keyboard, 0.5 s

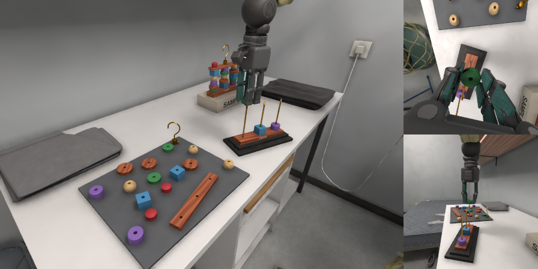R 146 242 631, 1 100 0, -43 1 90, 34. Camera 1204, 1 52 86, 100 -1 0

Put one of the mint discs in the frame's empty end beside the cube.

> f42 s1 x10
